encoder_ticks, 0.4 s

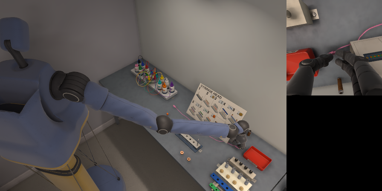R joints 12 48 75 36 -26 -77 -92, 319 -1196 45, 13 -9 -99, 79 61 5, 5, tips 0 -14 177, 15 13 178, -15 13 178. Torso joints 928. Base. Camera -585 -845 1402, 67 24 -70, 23 -97 -10
2187,2592,2902,2461,1754,1172,1002,5,0,-14,177,15,13,178,-15,13,178,928,0,0,2048

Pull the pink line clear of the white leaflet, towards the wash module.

2187,2594,2899,2455,1756,1177,1002,5,0,-14,177,15,13,178,-15,13,178,928,0,0,2048
